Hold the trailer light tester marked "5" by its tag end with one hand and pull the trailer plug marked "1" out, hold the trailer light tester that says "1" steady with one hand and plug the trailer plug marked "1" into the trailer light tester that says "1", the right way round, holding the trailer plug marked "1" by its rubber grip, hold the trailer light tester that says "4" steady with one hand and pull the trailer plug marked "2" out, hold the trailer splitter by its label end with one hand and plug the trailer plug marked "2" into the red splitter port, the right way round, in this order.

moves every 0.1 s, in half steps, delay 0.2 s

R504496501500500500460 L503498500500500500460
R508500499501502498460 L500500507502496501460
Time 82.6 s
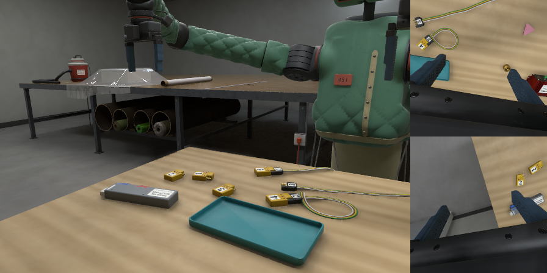C514 R461506477500600500578500437110e476470602 L597511378500600500578500437110e723473377

R518508493502504497460 L495508514502488501460
R528516488505506494460 L489514522503478502460
R538522485504510491478 L483520530505470504478
R545526483505512489500 L480524535505464504500
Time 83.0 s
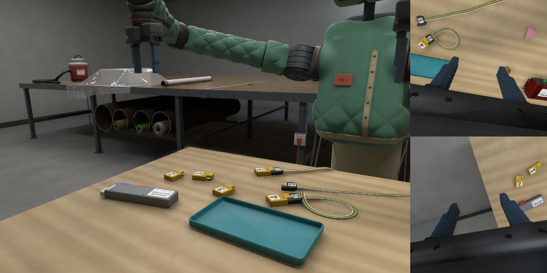C514 R463508476502600501576499436070e476470601 L596512380500600501582501442059e722473377

R549526481507512488500 L477528538506464502500
R546526481507512488500 L479526536505464504500e474506496
R546528481507512488500e495504462 L479526536505462504500e475504497
R549526481507512488500e497502460 L477524538506462505500
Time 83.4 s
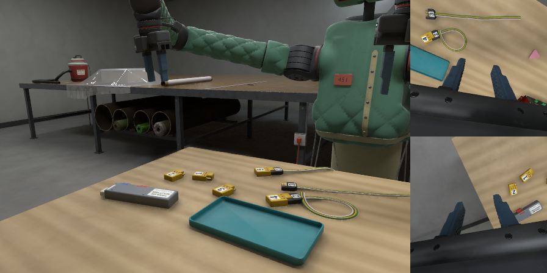C514 R471513473509599505571497430052e475472596 L592517386497600504592504462047e719475376

R549526481505512489500e495508462 L477526538506464505500
R546528481505512489500e495512462 L479526536505464504500
R546528481505512486500e495512462 L479526536505464504500
R547526480505512486500 L479526536506464505500
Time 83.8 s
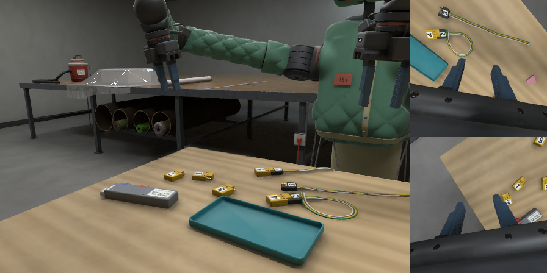C514 R481521468520598509563494423050e475472591 L586524395493600507599508493047e716475375

R546526481507512488500 L479526536508464503500
R549528481507512488500 L477526535508464503500
R547526480507512488500 L476524537505464504500
R547528480505512489500e498512459 L477524538505462504500
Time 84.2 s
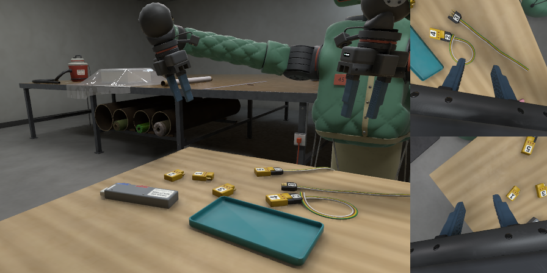C514 R491527464530595511555492417050e474475585 L580530403489599509598509520047e712477375

R546526481505512489500e498512462 L479524536505464504500
R546524481505512486500e498516462 L480524535506464505500
R547526480507512488500 L479526536506464505500
R545528479505512489500 L478526534505464504500e467506498
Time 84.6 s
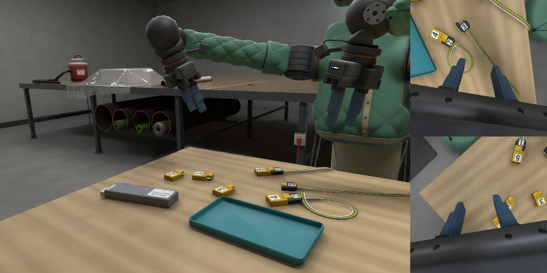C514 R500534459539591512547492412050e473477580 L575536411484598509588510546047e707478374

R547526480505512489500 L477526535505462504500e464506498
R546526481505512486500 L476524537505462504500e464508499
R546526481505512486500 L479526536506464505500e463510500
R545526479507512488500 L477526535506464505500e464512498
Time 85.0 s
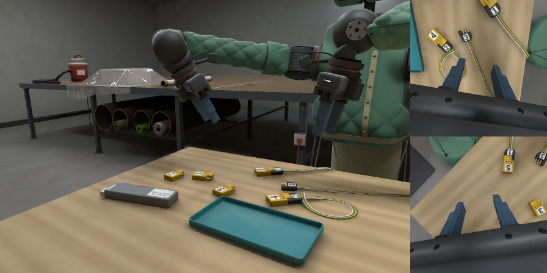C514 R509540455547587513539492408050e473480575 L570541417480598508574510567047e701478374

R545526479507512488500 L478524534505464504500
R545526479505512489500 L478524534505464504500
R547526480505512489500 L477526535505464504500
R547526480507512488500 L479526536505462504500
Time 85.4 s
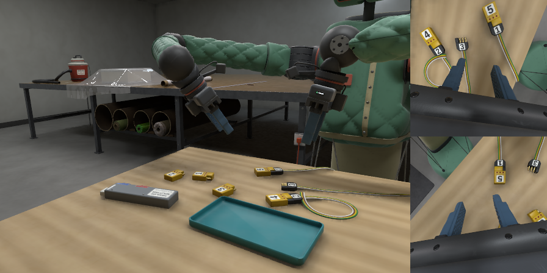C514 R519547450557581512529494405050e473484569 L564548425475597505550508586047e694479374

R545526479507512488500e503522462 L479526536506464505500
R545526479507512488500 L478526534506464505500
R545524479505512489500 L478524534505464504500e452510505
R544526480505512489500 L480524535505464504500
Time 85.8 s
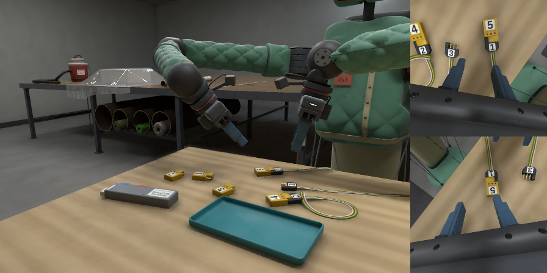C514 R528553446565575511520496402050e473488564 L558555433472596502524505597047e686481374

R543524482504512488500 L481522533505466504500
R536518484504510491500 L484520525506472502500
R525514489502506494500 L489514519503480502500
R516506492501504496500 L496506509502488501500
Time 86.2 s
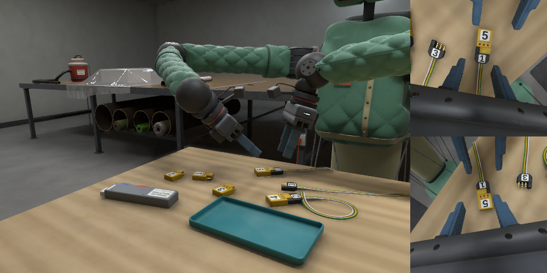C514 R537559441572569508512499401050e473493559 L553560440470595498498501600047e676483375

R508500499 L501500506
hold
hold
hold
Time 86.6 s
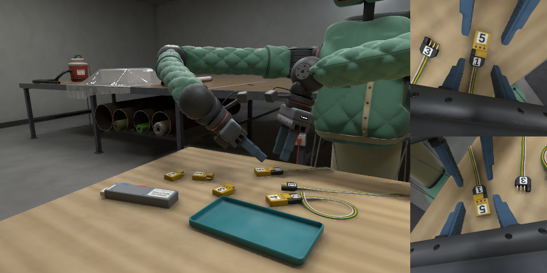C514 R540561440574567507509500400050e474496558 L552562441469595497491500600047e673484376

hold
L503496500
R504496501 L504494501
hold
L504496501
R503496500
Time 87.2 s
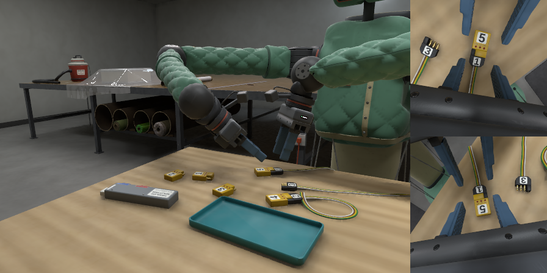C514 R540561440574567507509500400050e474496558 L552562441469595497491500600047e673484376

hold
R503500500 L502500501
R502512501 L500512500
R502524501e503512482 L498526499
R501532498 L498534496
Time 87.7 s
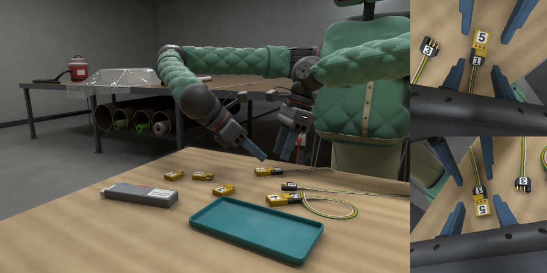C514 R540561440574567507509500400050e474496558 L552562441469595497491500600047e673484376

R501532496 L498534496e491524499
R501530498502502501500 L498528499e491522499
R502520501 L500520500e494520498
R502512501 L503512500e496516499
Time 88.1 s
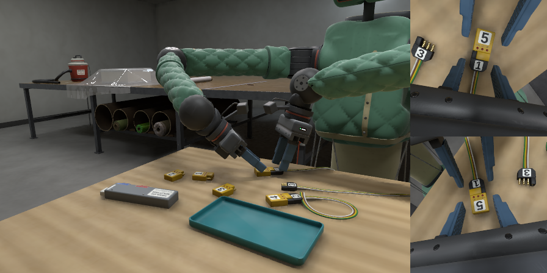C514 R540568439574567507509500400050e474498556 L551570441469595497491500600047e672488376

R503504500 L503504500e494512501
Le498508499
L502498501
hold
hold
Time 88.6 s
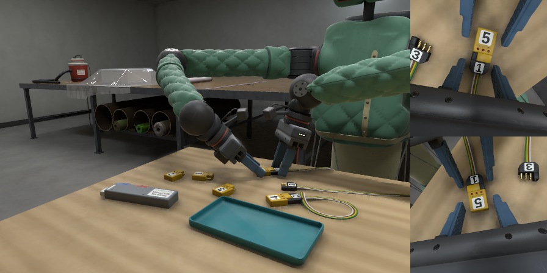C514 R540571440574567506508500400050e474500556 L551572441469595497491500600047e671490376

R502498501500500500460 L503498500500500500460
R503498500500500500460 L503498500500500500460
R503498500500500500460 L503498500500500503460
R503496500500500500468 L502496501500500503460
L502496501500500500500
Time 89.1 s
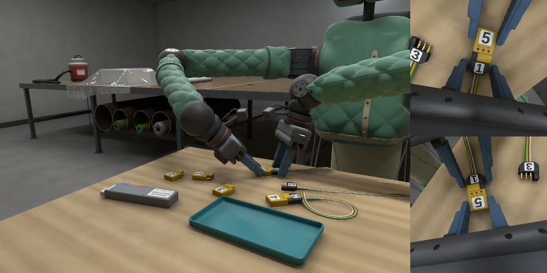C514 R540571439574567506508500400031e474500556 L551573440469595497491500600032e671490376

hold
R502498501
R499496502499500502500 L507498500
R494496501 L509498501501498498500
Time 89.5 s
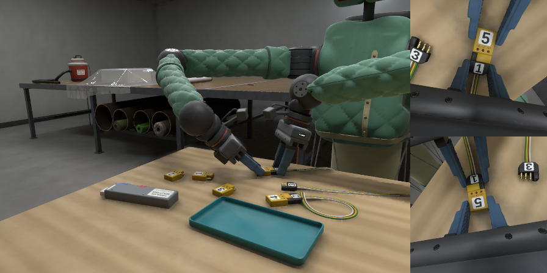C514 R539571440574567507508500400031e474500556 L551572441469595497491500600031e671490375

R492494501500500503500 L509498501500490497500
R488494499499500504500 L512498501500490497500
L513498499500508497500
R490496500 L513500499501520496500
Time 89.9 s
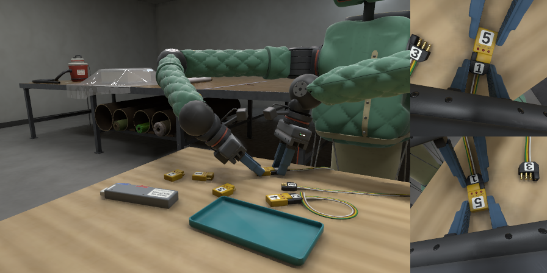C514 R539571440574567507508500400031e474500556 L551572441469595497489500599031e671490376

L513498502501502496500
L513498502500484497500e490496503
L513498502500498497500
L513498499501516496500
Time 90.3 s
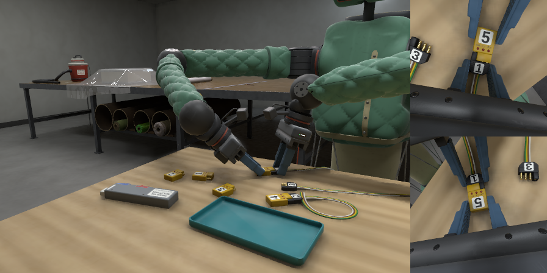C514 R539571440574567506508500400031e474500556 L551572441469595497490500600031e671491375

L514498501501502496500
L513498502500484497500
L513500502500498497500
L513500499501516496500
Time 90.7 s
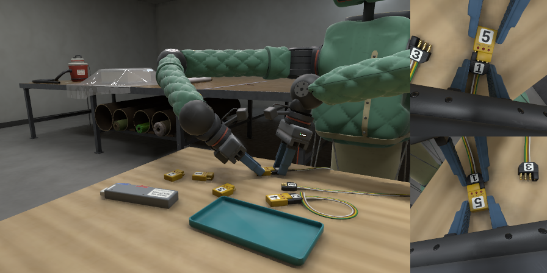C514 R539571440574567506508500400031e474500556 L552572441469595497490500600031e672490375

L514498501501502496500
L515498503500484497500
L513498502500500497500
L510498500501516498500e506500499
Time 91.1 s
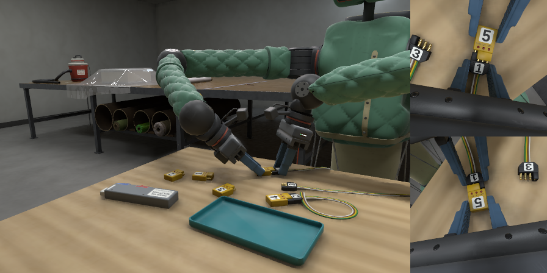C514 R539571440574567506508500400031e474500556 L552572441469595497490500600031e672490375

L507498500501500498500e497500500
R504498501 L505498504500482500500
R506498502 L508498503499490502500
R509498501501500498500 L512496501499506502500
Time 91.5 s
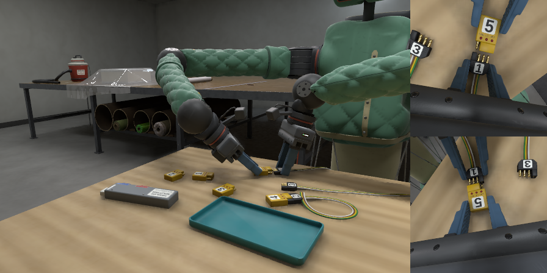C514 R538571439573568506508500400031e474499556 L554573441470596497490500599031e673489375

R512498501 L513496499500510503500
R512500501 L512496501
R507498500
L504496501
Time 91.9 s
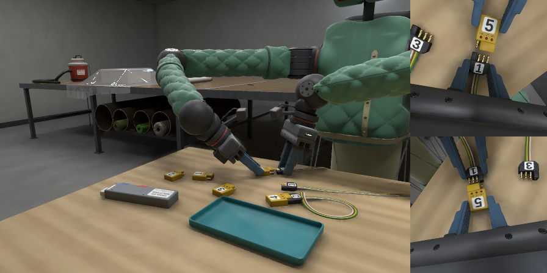C514 R539571440574567506508500400031e474500556 L555573441469595497491500600031e674490375

hold
L503498500
hold
hold
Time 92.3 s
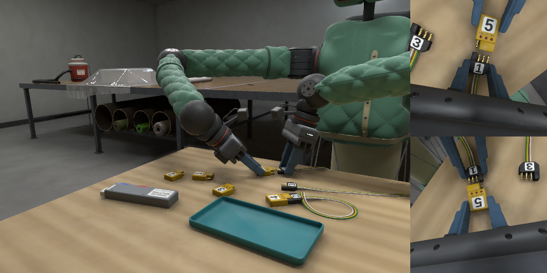C514 R540571440574567506508500400031e474500556 L556572441469595498491500600031e675490375

hold
hold
hold
hold
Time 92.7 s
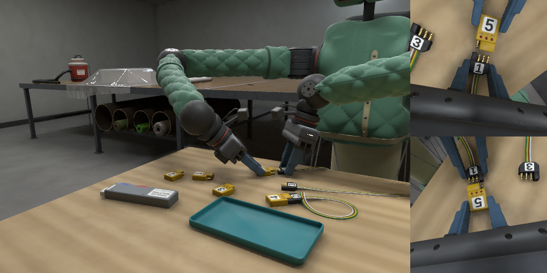C514 R540571440574567506508500400031e474500556 L556572441469595498491500600031e675490375

hold
hold
hold
hold
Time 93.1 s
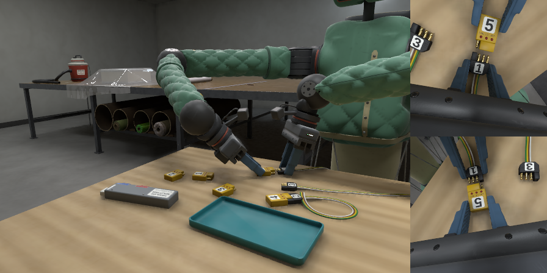C514 R540571440574567506508500400031e474500556 L556572441469595498491500600031e675490375

hold
R502498501500500500519
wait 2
R503496500
R503494500 L502494501
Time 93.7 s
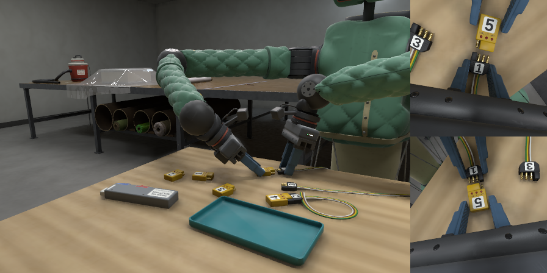C514 R539571440574567506508500400036e474500556 L556572441469595498491500600031e675490375

R503476500 L502476501
R500454500 L500456500
R483438500500504500500e500480503 L484440495500504500500e491470506
R461434496500510500500e499476512 L461434489500510500500
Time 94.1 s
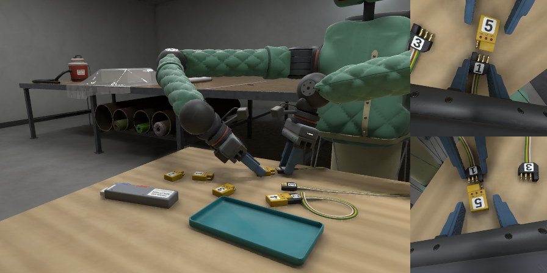C514 R539569440574567506508500400050e474499556 L556571441469595498491500600031e675489375

R431446492500518500500e497484520 L431446482500518500500
R411468490500524500500e496498522 L412466475500524500500
R401488487498526499500e496510519 L401488473500526500500
R403502487498526499500 L403502474499524502500
